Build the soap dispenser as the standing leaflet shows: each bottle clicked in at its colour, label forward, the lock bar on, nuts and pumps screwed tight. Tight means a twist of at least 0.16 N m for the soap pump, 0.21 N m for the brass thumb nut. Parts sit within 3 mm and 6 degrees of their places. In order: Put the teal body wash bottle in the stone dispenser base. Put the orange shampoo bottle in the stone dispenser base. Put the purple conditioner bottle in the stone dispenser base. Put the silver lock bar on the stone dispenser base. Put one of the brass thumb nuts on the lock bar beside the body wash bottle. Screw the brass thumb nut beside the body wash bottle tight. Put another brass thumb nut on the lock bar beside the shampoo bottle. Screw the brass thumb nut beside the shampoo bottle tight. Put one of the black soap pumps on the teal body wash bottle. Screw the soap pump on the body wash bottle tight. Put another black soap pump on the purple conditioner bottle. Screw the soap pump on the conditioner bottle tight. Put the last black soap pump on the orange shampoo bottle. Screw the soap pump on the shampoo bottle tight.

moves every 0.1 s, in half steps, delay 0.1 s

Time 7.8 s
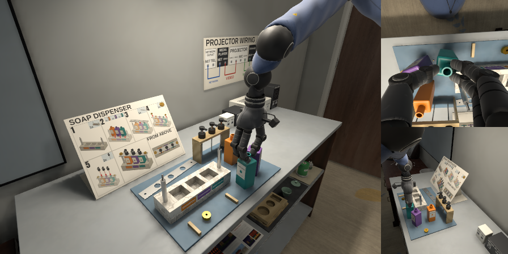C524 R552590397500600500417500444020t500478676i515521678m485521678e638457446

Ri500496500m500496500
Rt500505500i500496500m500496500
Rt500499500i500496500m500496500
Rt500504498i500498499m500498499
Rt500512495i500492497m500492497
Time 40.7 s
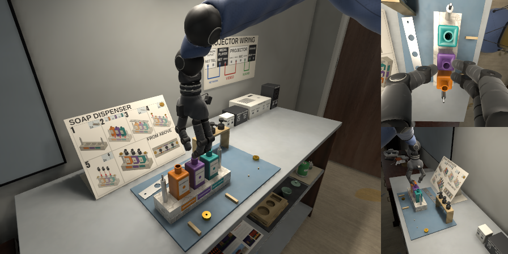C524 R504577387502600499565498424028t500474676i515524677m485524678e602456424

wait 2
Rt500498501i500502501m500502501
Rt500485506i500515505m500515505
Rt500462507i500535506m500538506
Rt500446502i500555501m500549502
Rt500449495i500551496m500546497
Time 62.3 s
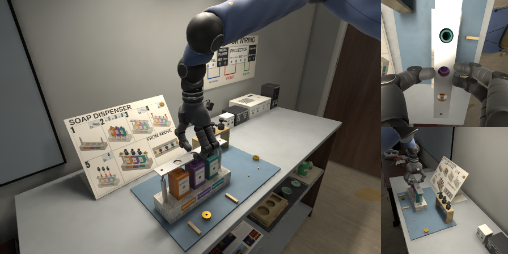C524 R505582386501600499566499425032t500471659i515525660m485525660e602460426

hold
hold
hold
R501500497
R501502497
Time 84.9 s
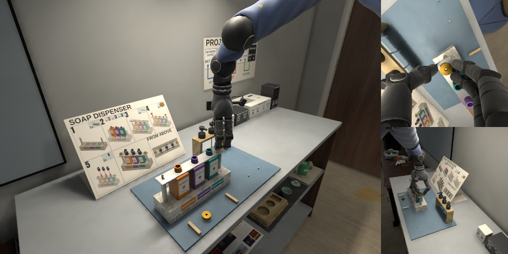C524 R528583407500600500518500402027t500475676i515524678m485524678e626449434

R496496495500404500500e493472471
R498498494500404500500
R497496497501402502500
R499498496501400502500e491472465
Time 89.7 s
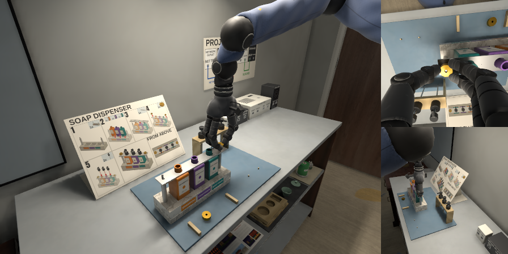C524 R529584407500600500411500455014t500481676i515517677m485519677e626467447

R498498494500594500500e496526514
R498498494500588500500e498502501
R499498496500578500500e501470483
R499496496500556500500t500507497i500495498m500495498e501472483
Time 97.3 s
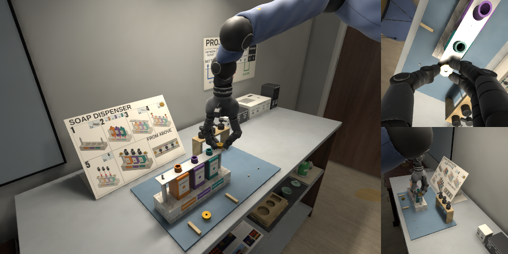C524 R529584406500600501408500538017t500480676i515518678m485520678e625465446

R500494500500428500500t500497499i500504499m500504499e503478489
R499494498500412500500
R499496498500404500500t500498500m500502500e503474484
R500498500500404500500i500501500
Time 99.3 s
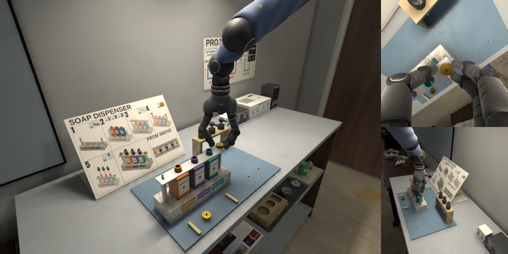C524 R528583407501600500600499503026t500475676i515524678m485524678e622435418

R501498496501398502500e491476459
R501498496500398500500
R502498493500398500500
R501500496500398500500
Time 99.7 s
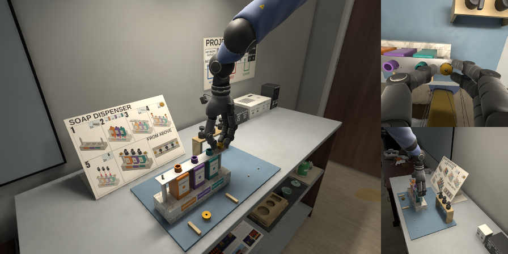C524 R528583406501600500569500572026t500475676i515524678m485524678e620429408

R503502497500400500500e484482457
R503502497500400500500i500499500
R503500497500408500500t500504500i500495500m500496500e493494483
R501498497500420500500e507512527
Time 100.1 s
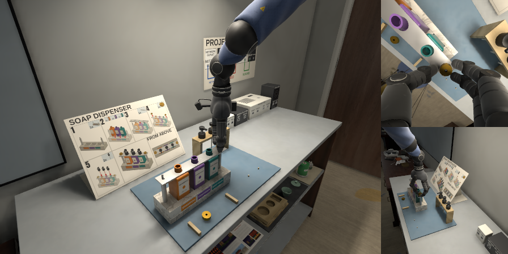C524 R528584406501600500500500600026t500475676i515523678m485524678e617425398

R502498499500446500500t500504500i500495500m500496500e509518541
R502498499500478500500t500504500i500499500m500501500
R499498496t500501500i500499500m500499500
Rt500506498i500495498m500496499
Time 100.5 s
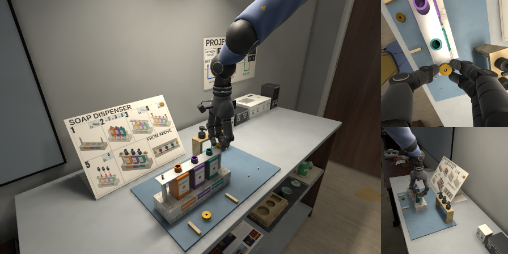C524 R529584406500600500468500595019t500479677i515520678m485521678e619426403

Rt500511495i500490496m500490497
Rt500512495i500489496
R499498498500506500500t500510496i500492497e503510516
R499498498500532500500t500511496i500492497m500491497e512528551
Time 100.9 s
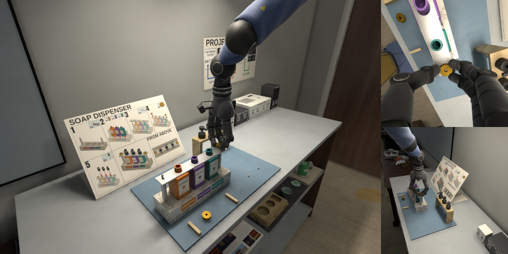C524 R529584406501600500469500595015t500481676i515517677m485519678e618426403

R499498498500560500500t500512495i500491497m500490496
R497498499500584500500t500513495i500490497m500489496
R497498497502596499500t500517493i500488495m500487495
R497498499500600500500t500519492i500487495m500486495
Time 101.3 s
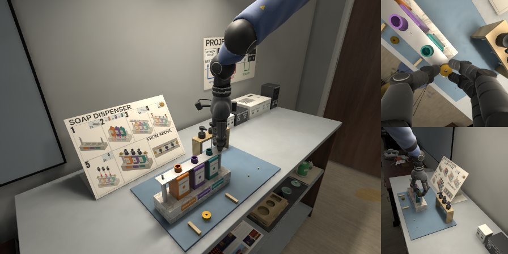C524 R528584406500600500519500598015t500481676i515517677m485519677e621432412

R497498499500602500500
R497498499500602500500t500518492e502532539
R497498499500602500500
R497496499502602499500
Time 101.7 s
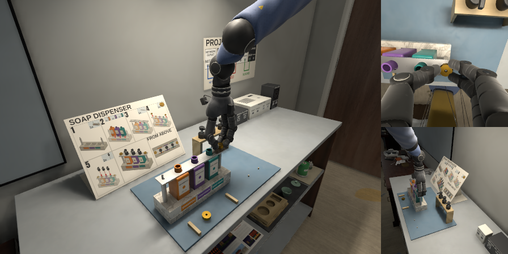C524 R528584406500600500582500557014t500481676i515517677m485519677e623439422

R500498500500602500500e500534534
R500498500500602500500
R500498500500600500500
R500498500500598500500e501534531
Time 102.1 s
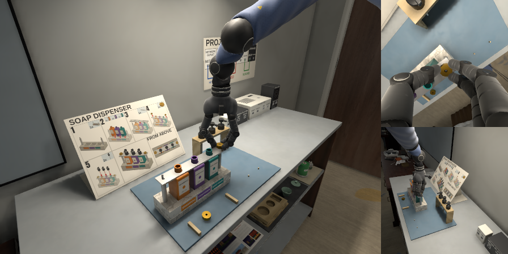C524 R528584407500600500599500484014t500481676i515517677m485519677e624445430

R502498499500598500500
R501498497500596500500
R501496497500596500500e500532525
R501498497499598498500
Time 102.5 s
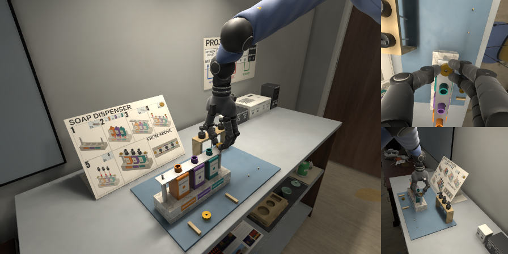C524 R528584407500600500562500421014t500481676i515517677m485519677e625453437

R501498497499598498500e498530521
R501496497500592500500
R501498497502586499500e499514509
R501498497502586499500e497510505
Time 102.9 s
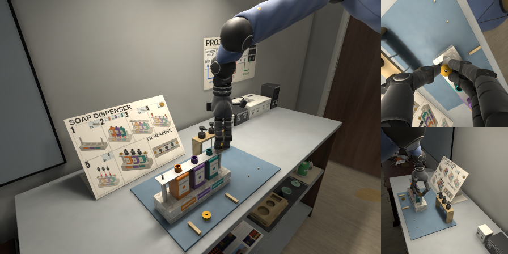C524 R529584407500600500495500400014t500481675i515517677m485519677e626459442

R501496496500590500500
R501498496500594500500e502528520
R501498497500596500500
R501496496500598500500e497528516
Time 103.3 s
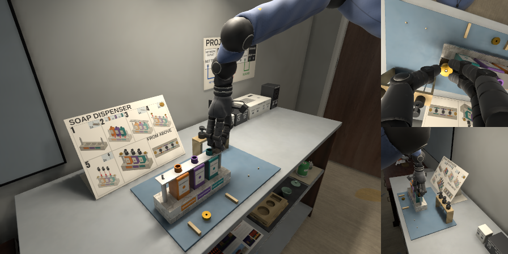C524 R529584407500600500432500427014t500481675i515517677m485519677e626462444

R501498496499598498500
R501498496500596500500e496528514
R499496496500594500500
R499496496500586500500e497500499
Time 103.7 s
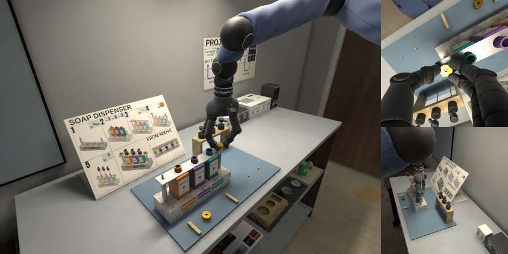C524 R529584406499600500400499491014t500481675i515517677m485519677e626468448

R499498496500578500500t500517493e498468480
R499496496502554499500t500508497i500494498m500493498
R499494498500522500500t500499500i500501500m500501500e498492494
R500494500500486500500t500498500i500502500m500502500
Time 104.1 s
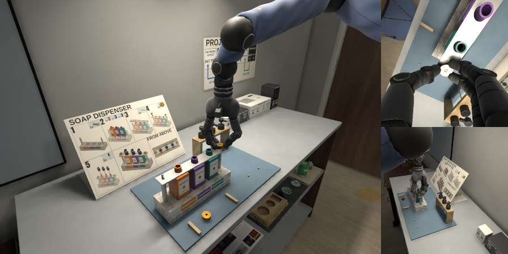C524 R529584406500600501408500539015t500481676i515517677m485519678e626465446

R502494499500452500500t500498500i500503500m500503500
R502494499500426500500t500498500i500503500m500503500e502480487
R499494498500410500500
R499494498500404500500e498474482
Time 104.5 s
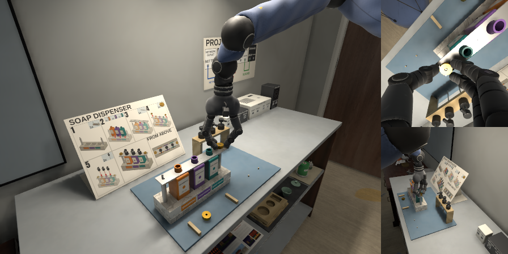C524 R529583407500600500400500499022t500478676i515522678m485522678e626462444

R498496501500404500500i500500499
R498498501500402500500t500499500i500502500m500501500e498474480
R498498501500402500500t500498500
R497498499502404499500m500501500e497474478
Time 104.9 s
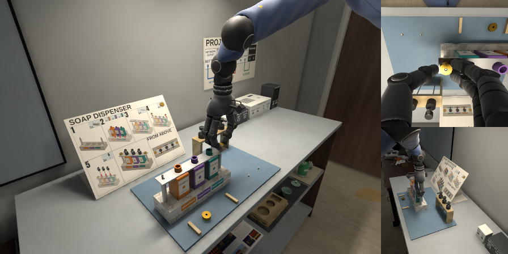C524 R529583407500600500427500432024t500477676i515522678m485523678e626456440

R497498499501404502500
R497498497500402500500t500499500i500501500e497472476
R497496499500402500500
R497496497500402500500e493472471
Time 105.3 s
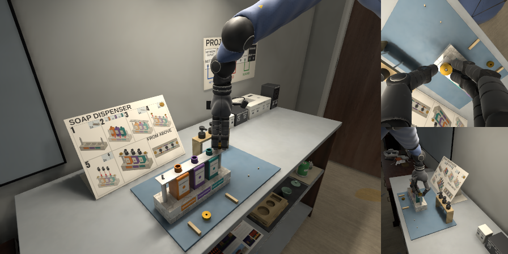C524 R529583407500600500492500400026t500475676i515524678m485524678e626449434

R497498497500402500500
R497498497501404502500
R497496497501404502500e492472469
R499498496502402499500
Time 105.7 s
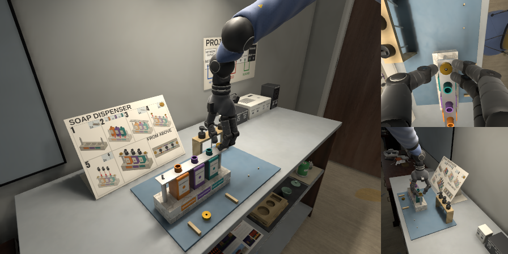C524 R528583407500600500561500421027t500475676i515524678m485524678e624443428

R498498494502400499500
R498498494500400500500e493476464
R499496496500400500500
R498496494500398500500e490474461
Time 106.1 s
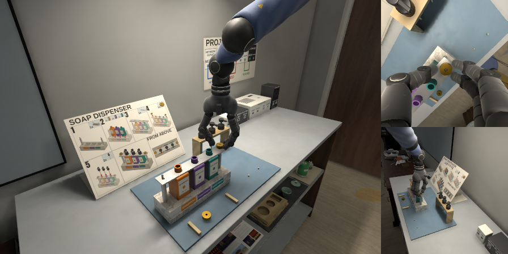C524 R528583407501600500599499485027t500475676i515524678m485524678e622436419

R498496494500398500500
R500498494500398500500e490476461
R501498496498400501500
R501500496500400500500e489478459
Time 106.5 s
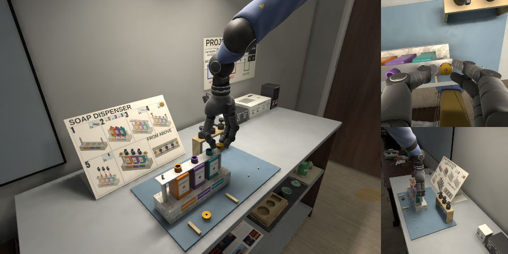C524 R528583406501600501581499559027t500475676i515524678m485524678e620430410

R503502495500398500500
R503500495500398500500e486482456
R503500497500400500500i500499500m500499500
R503500497500408500500t500504500i500496500m500496500e494496489
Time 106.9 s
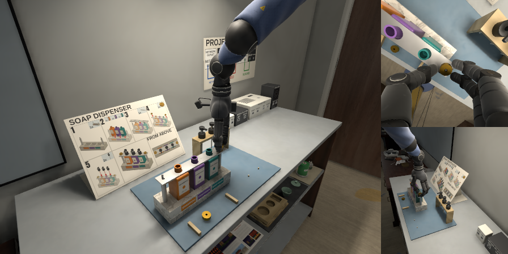C524 R528583406501600501516499599027t500475676i515524678m485524678e617425400

R501500497500422500500e506514534
R500498500498450501500i500496500m500496500e509518541
R500498500500480500500t500504500i500495500m500501500
Rt500499500
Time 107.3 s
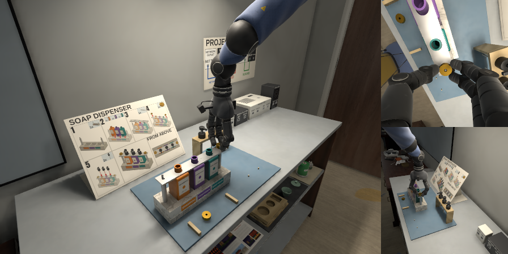C524 R529584406500600500468500595020t500478676i515520678m485520678e618426402

Ri500499500
Rt500505498i500496498m500495498
Rt500513496i500491497m500489497
Rt500516494i500488495m500486496
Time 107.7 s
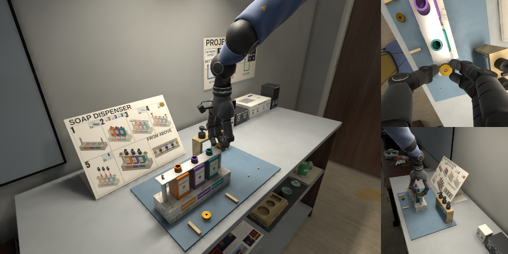C524 R529584406500600501468499595018t500479676i515518678m485520677e618425401

R499498498500508500500t500512495i500490496m500490497e503514524
R499498498500534500500t500512495m500490497e512532559
R499500498500562500500i500491497
R499498498500584500500t500514495i500490497m500489497
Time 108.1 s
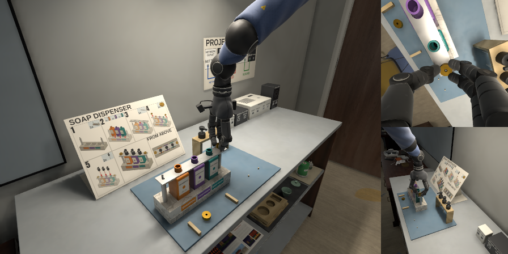C524 R528584406500600500485500599015t500480676i515517677m485519677e620428407

R497498497500596500500t500517494i500489496m500488496
R497500497500600500500t500519492i500487495m500486495e503532543
R497498499500600500500
R497500499500600500500
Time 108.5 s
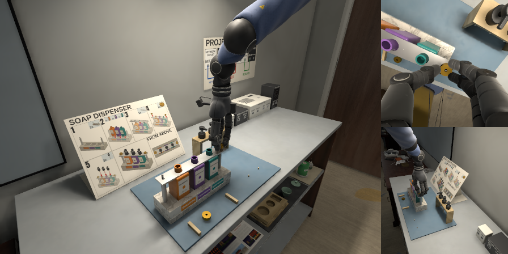C524 R528584406500600500554500584014t500481676i515517677m485518678e622434417

R498500501500602500500e502532539
R500498500500602500500
R500500500500600500500
R500500500500600500500e501534531
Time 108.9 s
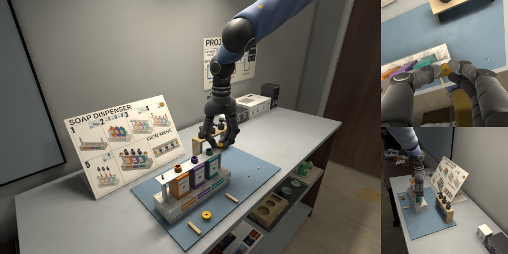C524 R528584406500600500597500522014t500481676i515516677m485518678e623441425

R500498500499602498500
R500498500501600497500
R502500499502598499500e499532530
R502498499500598500500
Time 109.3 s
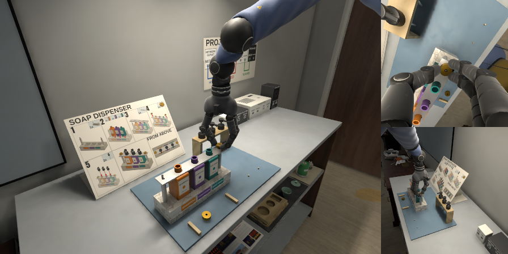C524 R528584407500600500586500449014t500481676i515517677m485519678e624448433

R502500499500596500500e500532527
R502500499500596500500
R501498497500596500500
R501498497499596498500e498530520
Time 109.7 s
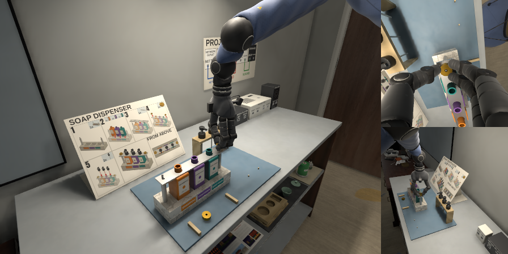C524 R528584407500600500529500404014t500481675i515517677m485519678e626455439

R501500497499594498500e497520511
R501498496502590499500e498512507
R503498495502588499500e499514509
R501500496500590500500
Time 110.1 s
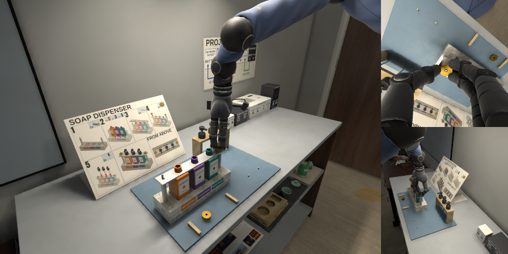C524 R529584407500600500460500408014t500481675i515517677m485519678e626459442

R501500496500594500500e500530519
R501498496500590500500
R501498496499578498500t500517493m500485494
R501498496499566498500e497520511
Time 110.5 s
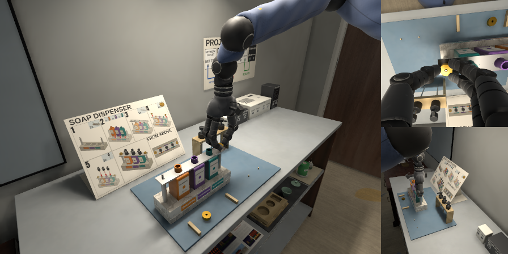C524 R529584407500600500412500453014t500481675i515517677m485519678e626464445

R501498496500556500500t500515494i500489496e497508505
R501498496500548500500t500516493e499496498
R499500498500540500500t500517493i500488496m500484494
R499498498500534500500i500488495
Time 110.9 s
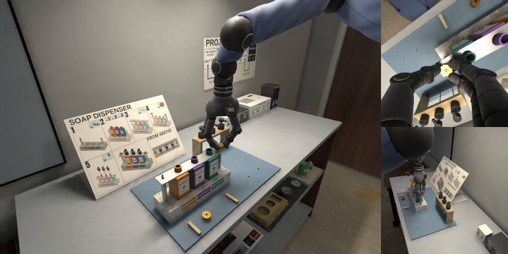C524 R529584406500600500400500492014t500481676i515517677m485519678e626466446

R499498498500528500500
R499500498500520500500
hold
hold
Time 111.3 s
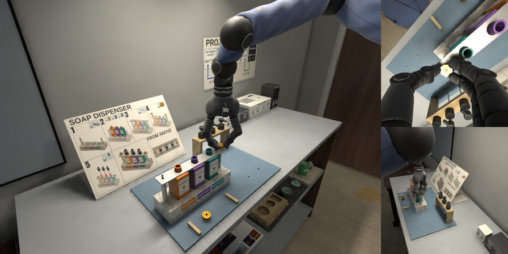C524 R529584406500600500400500509014t500481676i515516677m485520678e626467447

R499498498500500500500
hold
hold
hold
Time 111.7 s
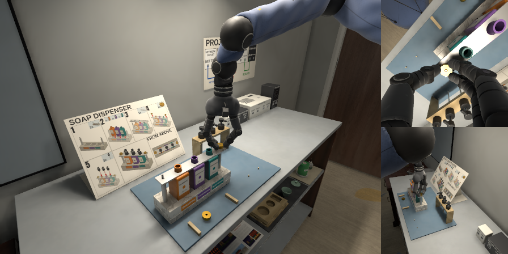C524 R529584406500600500400500509014t500481676i515516677m485519678e626468447

R499498498500500500500
hold
hold
hold
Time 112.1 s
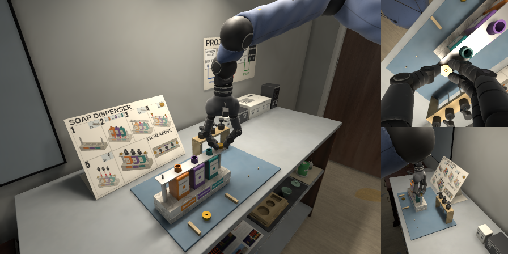C524 R529584406500600499400500509014t500481676i515516677m485519678e626468447

hold
Rt500509497i500494498m500491497
Rt500501500i500499500m500500501
Rt500499500i500501500m500502500
Rt500497500i500503500m500503500
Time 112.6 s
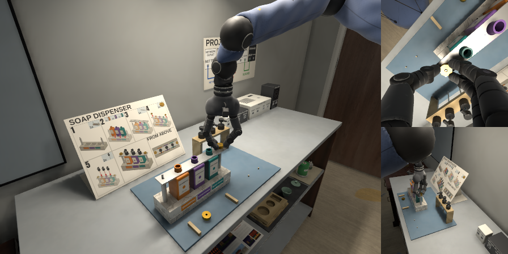C524 R529583406500600499400500509017t500480676i515518678m485521678e626468447

Rt500497499i500504499m500503499
Rt500493500i500508500m500506500
Ri500509500
Ri500508501
Ri500503500
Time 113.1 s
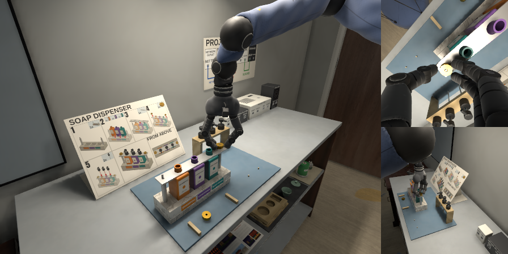C524 R529584406500600499400500509029t500474676i515525678m485526678e626468447

hold
R499488496i500499500e502486493
R499470496500498500500e507458477
R499446492500482500500e512440467
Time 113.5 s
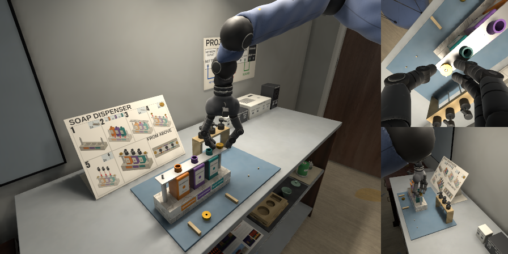C524 R529583406500600499400500509033t500472676i515528678m485527678e626466447

R497426484500458500500e513436462
R490418468500438500500t500499500e503438457
R482424449500424500500e489442447
R474440431500416500500e475448441
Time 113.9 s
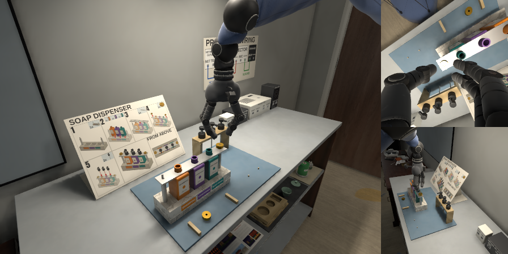C524 R528569403500600499402500481033t500472676i515527678m485527678e629452438

R469460415500410500500e463456436
R467478410500406500500e454478447
R470492411500406500500e452488454
R471506415500406500500e451488451
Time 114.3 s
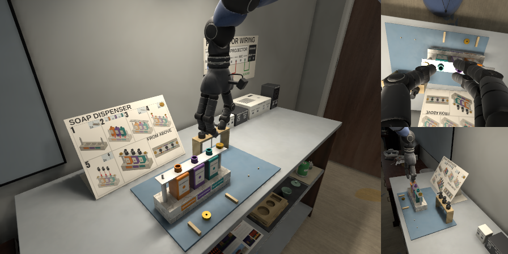C524 R522560386500600500436500423034t500471676i515527678m485527678e621442425

R471520417500406500500e450488447
R474536424500406500500e451496451
R475550434498406501500e451502459
R482566449498406501500e454510466
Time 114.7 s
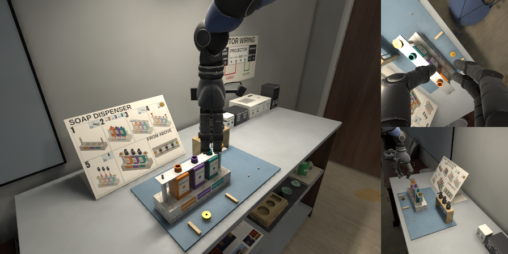C524 R516564369501600501502501400034t500471676i515527678m485527678e610439412

R487578464499406503500e456516474
R492586475499406503500e458522480
R497592484499408503500e459524482
R499596492499410503500e459526484
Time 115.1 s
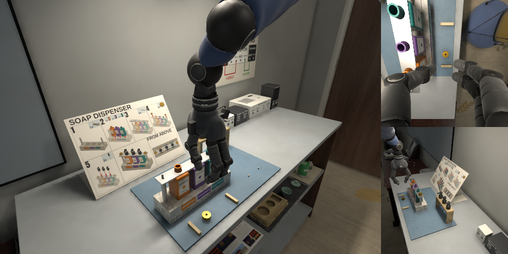C524 R512581361501600501568500427034t500471676i515527678m485527678e600441405

R501594497499414503500
R502586499501426502500
R503576501501440502500e466548513
R503560501501456502500e475562539
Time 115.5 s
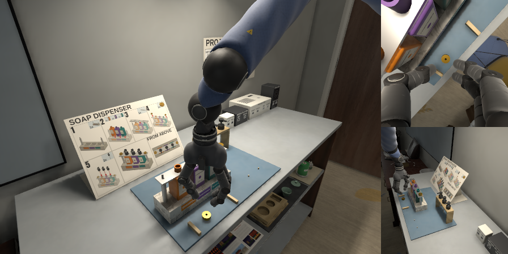C524 R512601360501600500598499482034t500471676i515527678m485527678e590447400

R502544499498472501500e480554536
R501528497500486500500e486530517
R501510497501494502500
hold
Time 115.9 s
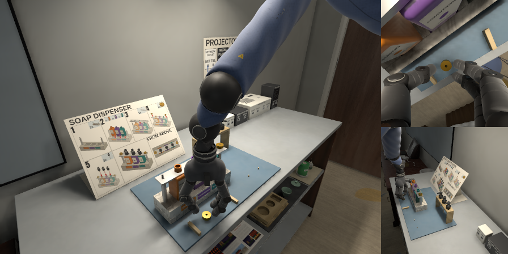C524 R512612360501600500600499506034t500471676i515527678m485527678e586457406

hold
hold
hold
hold
R502498499
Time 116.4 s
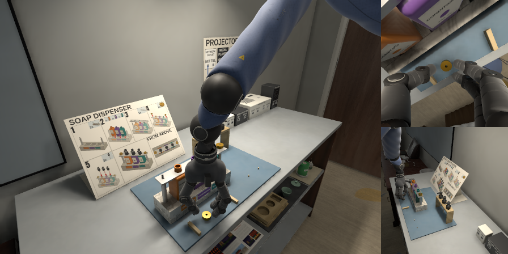C524 R512612360500600500600500507034t500471676i515527678m485527678e586457406

hold
hold
hold
R501506497
R501514497
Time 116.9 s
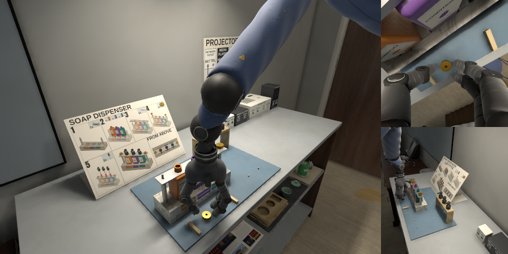C524 R512613360500600500600500507034t500471676i515527678m485527678e586457406

R501516497e490522507
R502516499e490528516
R502514499e492532521
R501510497e494530521
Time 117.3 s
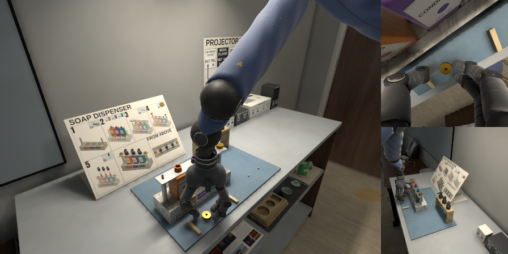C524 R512617360500600500600500507034t500471676i515527678m485527678e584461408

Re495520512
R499500498
hold
Rt500504500i500496500m500495500
hold
